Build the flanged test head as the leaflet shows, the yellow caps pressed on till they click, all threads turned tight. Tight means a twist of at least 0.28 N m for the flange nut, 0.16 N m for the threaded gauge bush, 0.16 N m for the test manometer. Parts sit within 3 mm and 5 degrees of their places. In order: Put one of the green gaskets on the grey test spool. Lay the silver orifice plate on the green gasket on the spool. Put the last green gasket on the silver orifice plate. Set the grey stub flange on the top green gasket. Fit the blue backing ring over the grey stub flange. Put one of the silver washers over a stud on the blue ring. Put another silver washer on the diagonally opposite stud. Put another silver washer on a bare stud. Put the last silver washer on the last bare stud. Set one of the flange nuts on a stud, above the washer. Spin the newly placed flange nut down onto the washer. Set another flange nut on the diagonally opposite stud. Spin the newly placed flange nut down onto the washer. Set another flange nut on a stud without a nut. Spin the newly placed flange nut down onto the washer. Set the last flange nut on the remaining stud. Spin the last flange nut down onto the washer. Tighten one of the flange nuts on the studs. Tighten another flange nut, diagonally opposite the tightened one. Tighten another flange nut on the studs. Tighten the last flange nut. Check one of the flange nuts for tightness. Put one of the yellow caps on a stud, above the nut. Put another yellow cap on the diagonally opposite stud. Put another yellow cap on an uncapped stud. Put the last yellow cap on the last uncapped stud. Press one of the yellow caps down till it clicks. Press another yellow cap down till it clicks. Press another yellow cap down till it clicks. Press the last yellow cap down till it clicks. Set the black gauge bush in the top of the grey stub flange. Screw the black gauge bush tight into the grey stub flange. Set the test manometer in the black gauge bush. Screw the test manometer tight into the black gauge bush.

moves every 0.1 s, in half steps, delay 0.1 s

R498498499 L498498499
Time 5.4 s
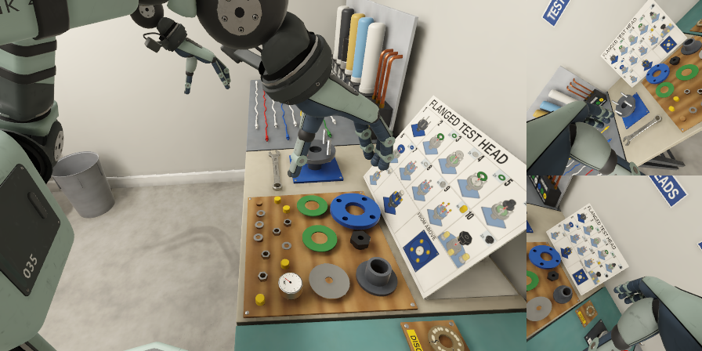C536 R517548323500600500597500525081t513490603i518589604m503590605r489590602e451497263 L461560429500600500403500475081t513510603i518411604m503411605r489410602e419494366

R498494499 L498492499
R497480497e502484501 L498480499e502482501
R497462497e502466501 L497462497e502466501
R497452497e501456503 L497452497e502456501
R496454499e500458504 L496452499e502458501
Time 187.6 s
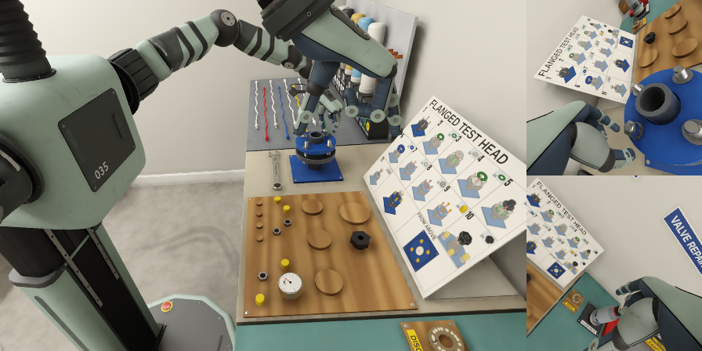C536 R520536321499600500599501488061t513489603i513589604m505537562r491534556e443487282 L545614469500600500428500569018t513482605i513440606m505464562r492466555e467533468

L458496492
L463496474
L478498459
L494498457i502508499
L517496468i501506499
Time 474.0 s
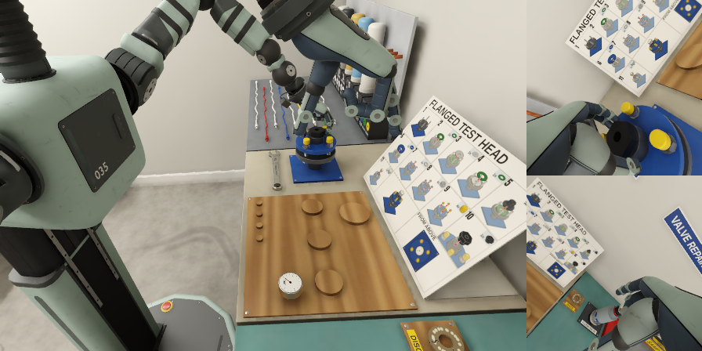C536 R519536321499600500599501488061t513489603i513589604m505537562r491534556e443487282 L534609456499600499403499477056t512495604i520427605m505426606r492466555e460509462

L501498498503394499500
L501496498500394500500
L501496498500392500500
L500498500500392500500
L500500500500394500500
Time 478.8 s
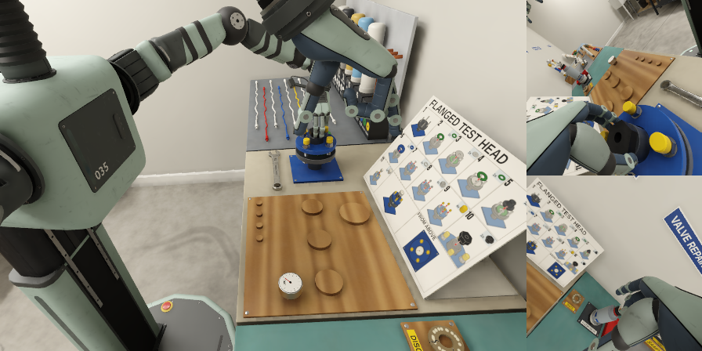C536 R519536321499600500599501488061t513489603i513589604m505537562r491534556e443487282 L534609456500600500498500600044t512489604i520433606m504432606r491464547e474532461

Lt500507500i499492500m501491499r501502505
Li500495500r501502506
Lm500498500r501502506
Lm500502500
L497498497500494500500r500500503
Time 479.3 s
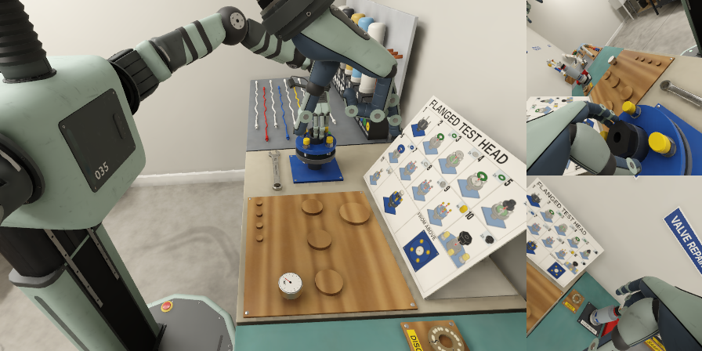C536 R519536321499600500599501488061t513489603i513589604m505537562r491534556e443487282 L534609456500600500498500600058t512495604i520426605m505424605r492467554e474532461

L497496497500456500500
L496496499500416500500t500499500e454438523
L494496498500398500500
L494496498502394501500
L496498499502394501500e450458517
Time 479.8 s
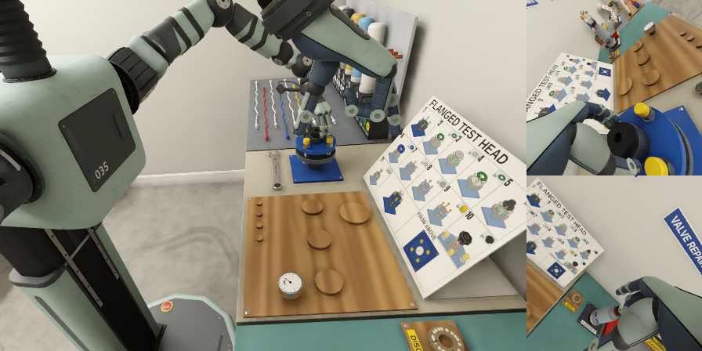C536 R519536321500600500599501488061t513489603i513589604m505537562r491534556e443487281 L534609456500600500434500575056t512495604i520426605m505426605r492466555e463518466

L497500497500394500500
L499500497501396498500
L498498499503396499500
L499496497500394500500
L500496496500394500500
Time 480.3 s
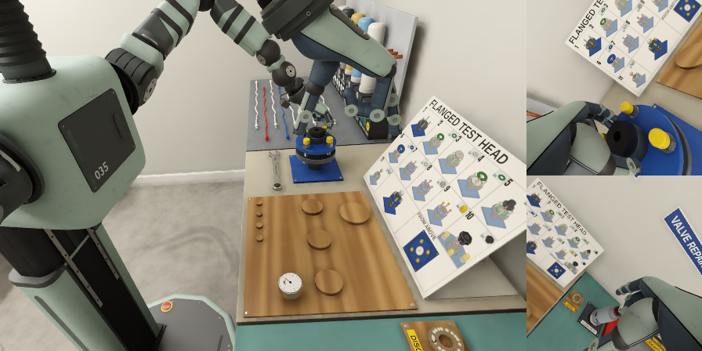C536 R519536321499600500599501488061t513489603i513589604m505537562r491534556e443487282 L533609456499600500401499487056t512495604i520426605m505426605r492466555e460510463

L501496498500392500500
L501498498502394501500
L503498499503394499500
L500498500501392498500
L498498499500392500500
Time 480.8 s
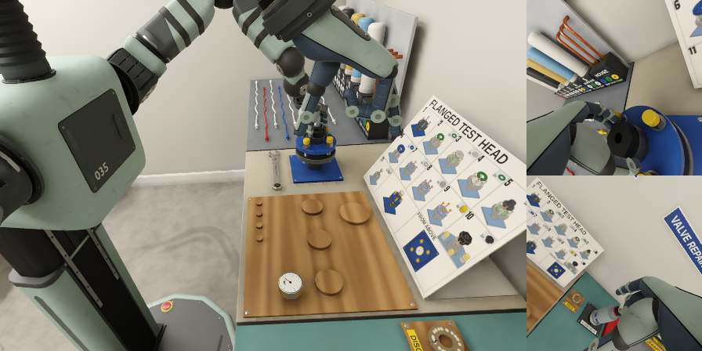C536 R519536321499600500599501488061t513489603i513589604m505537562r491534556e443487282 L534609455500600500464500407056t512495604i520426605m505426605r492466555e478510441

L498498499500400500500
L497500497500436500500
L496500499500476500500
hold
Lt500497500i500503500m500502500
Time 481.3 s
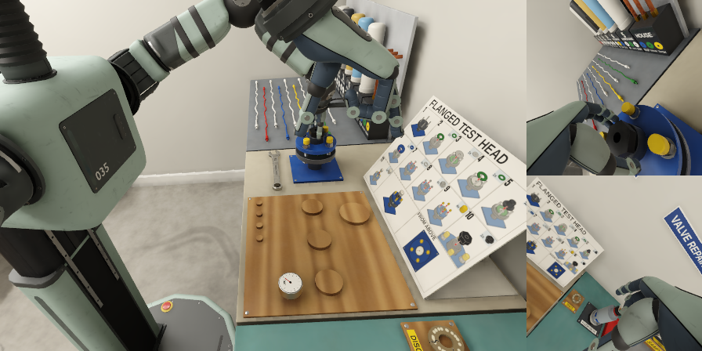C536 R519536321499600500599501488061t513489603i513589604m505537562r491534556e443487282 L534609455500600500502500400056t512495604i520426605m505426605r492466555e485517431

Lt500494500i500506500m500505500
hold
Lt500495500i500506500m500505500
Lt500496500i500505500m500505500
Lt500496500i500505500m500505500
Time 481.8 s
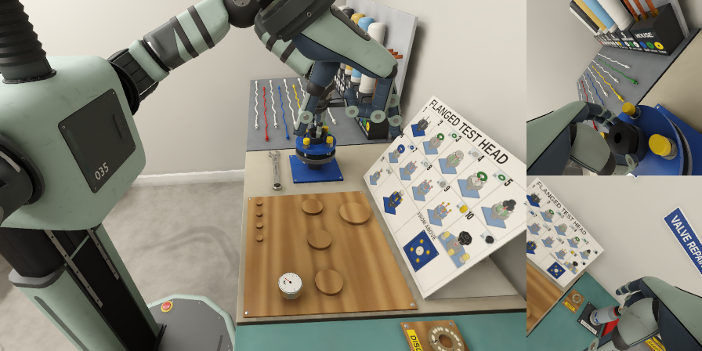C536 R519536321499600500599501488061t513489603i513589604m505537562r491534556e443487282 L534609455500600500502500400043t512489604i520434605m505432605r492466555e485517431

Lt500501500i500505500m500499500
Lt501496500i499502500m500502500
Lt501485498i499506499m500506499r500500498
Lt502475495i499510498m500512497
L497498497500506500500t502474494i499512498m500512497r500500497
L498498499500544500500t503474494i498514498m500513497e482482529
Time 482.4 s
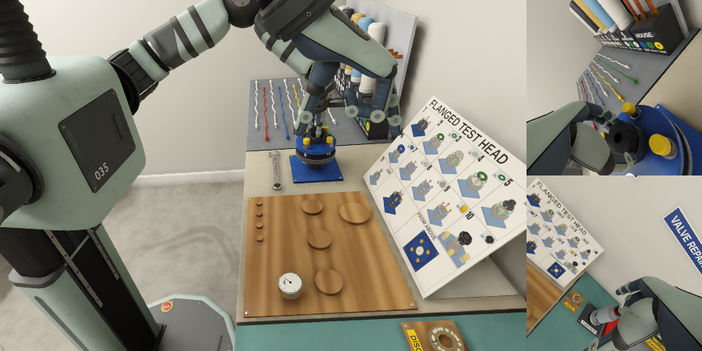C536 R519536321499600500599501488061t513489603i513589604m505537562r491534556e443487282 L534609455500600500500500400038t512485604i521436605m505434605r492466553e485517432

L497498501501584498500t502479495i498513498m500511497r500500498
L497498501501602498500t503477494m500512497r500500498
L496498500500606500500r500500498
L496498499500606500500t502476494i499513497r500500498
L496498499500606500500t501475493i499514497m501512497r500500498
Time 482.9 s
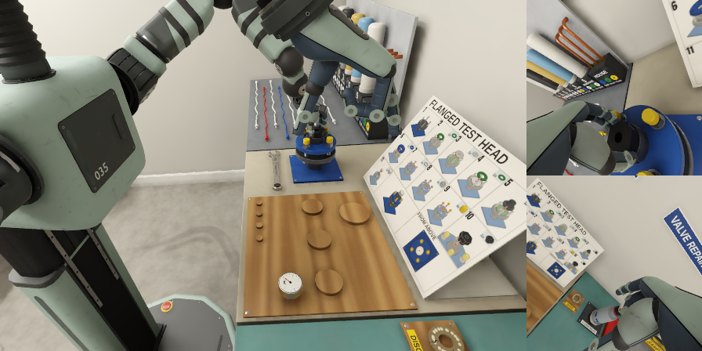C536 R519536321499600500599501488061t513489603i513589604m505537562r491534556e443487282 L534609456500600500423500436038t513485604i520436605m504434605r492466550e471508451

L496498499500606500500r500500498
L496498499500606500500t500478494i498513497m501511497r500499498
L496498499500608500500t501475493i498514497m500513497
L499498497500610500500
L498498499500610500500r499499499
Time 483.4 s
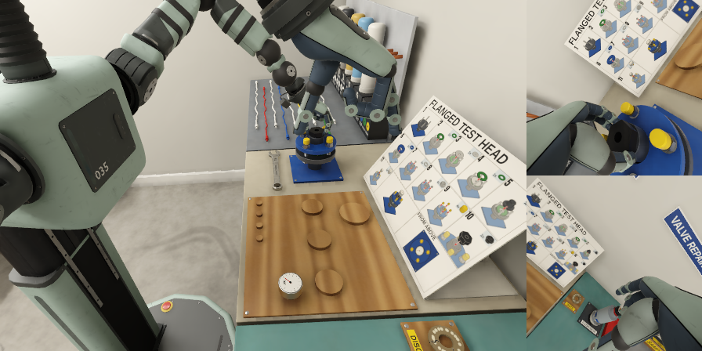C536 R519536321499600500599501488061t513489603i513589604m505537562r491534556e443487282 L534609456500600500404500527038t512485604i520436605m505434605r492465548e458513466

L498498499501608498500
L498498499501606498500
L497496497500608500500
L497498497500608500500
L496498499500600500500
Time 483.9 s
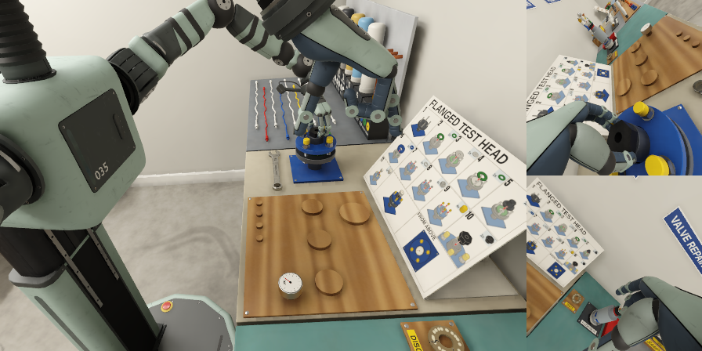C536 R519536321499600500599501488061t513489603i513589604m505537562r491534556e443487282 L534609456500600500471500596037t512485604i521436605m505434605r491464547e470525463

L496498499500562500500
L494498498
hold
hold
Lt501481496i498511498m501509498
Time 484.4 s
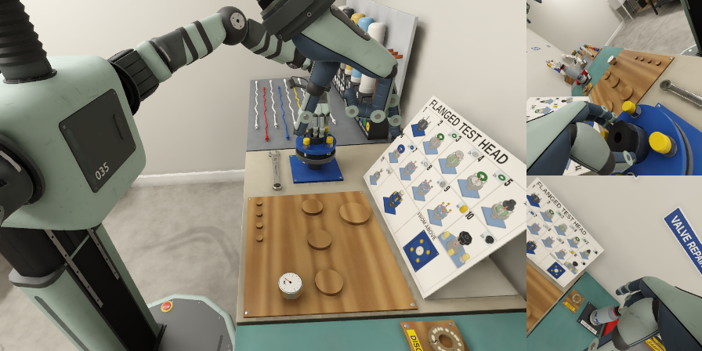C536 R519536321499600500599501488061t513489603i513589604m505537562r491534556e443487282 L534609456501600500498500600038t512485604i520436605m505434605r491464547e474532461

Lt501494499i499504499m500503499
Lt500501500i500499500m500499500
hold
Li500499500
Lt501500500i500499500m500499500
Lt501502500i500497500m500497500
Lt501508500i500494500m500493500r500501502
Lt501510500i500492500m501490500r500501504
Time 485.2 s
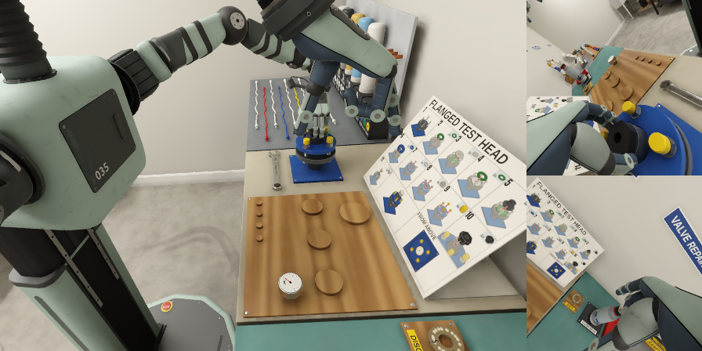C536 R519536321499600500599501488061t513489603i513589604m505537562r491534556e443487282 L534609456500600500498500600046t512489604i520431605m504429605r491464547e474532461

Lt501507500i500495500m501494500r500501504
Lt500502500m501499500r501501505
Lm500503500r501501504
L499496497500494500500m500503500r500501504
L499496497500458500500r500500502
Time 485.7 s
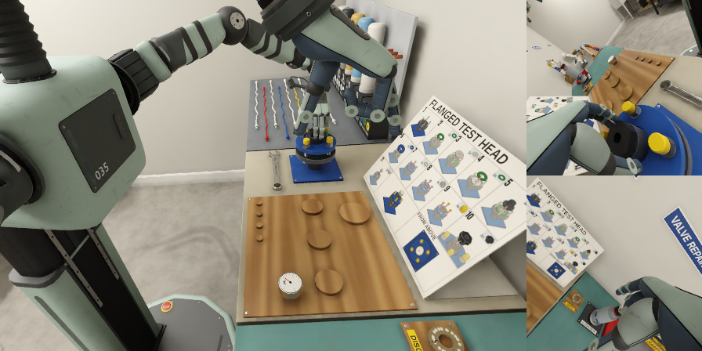C536 R519536321499600500599501488061t513489603i513589604m505537562r491534556e443487282 L534609456500600500496500600057t513495604i520426605m505426606r492466554e474531461

L496496499500418500500e454440525
L492496499500398500500
L492498499500394500500
L496498499500394500500
L497500497502392501500
